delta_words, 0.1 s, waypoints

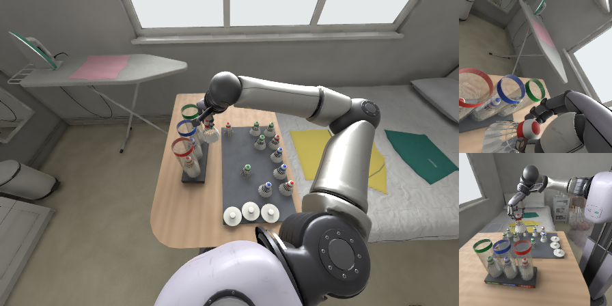R -74 384 367, 1 100 0, -57 1 82, 22, tips 12 21 105, 20 55 106, 5 55 105, -9 34 54. Base. Head -21 57. Camera 734, 0 84 54, 100 0 0

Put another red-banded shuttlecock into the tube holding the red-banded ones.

R left 52 up 9 near 7 ccw 5 tipleft 1 close 15t500503499i500499500m500499500r500500500 B500500500 E502499
